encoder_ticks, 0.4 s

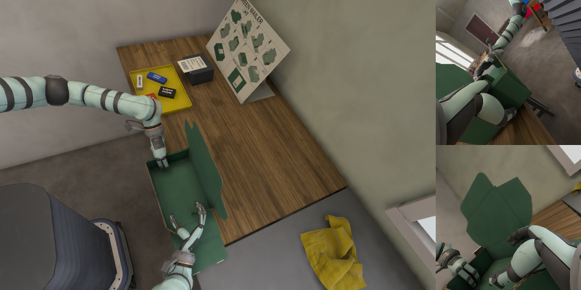R joints 19 15 -7 81 125 -53 4, 520 -83 852, -3 100 -2, 99 3 12, 67, tips 12 0 104, 18 79 105, 4 79 105. L joints 46 40 -38 84 110 -77 -40, 509 121 804, 7 -10 -99, 1 99 -10, 3, tips 14 -36 101, 18 -52 104, 3 -53 104. Torso joints 229. Base. Camera 446 -250 1557, 32 42 -85, 90 -41 14
2267,2216,1968,2972,3466,1451,2091,67,12,0,104,18,79,105,4,79,105,2573,2506,1614,3007,3298,1168,1598,3,14,-36,101,18,-52,104,3,-53,104,229,0,0,2048

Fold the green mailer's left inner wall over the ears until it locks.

2292,2247,1943,3010,3429,1473,2144,42,13,11,104,18,68,105,3,68,106,2570,2503,1614,3002,3296,1171,1591,0,16,-58,90,17,-35,97,3,-43,100,229,0,0,2048
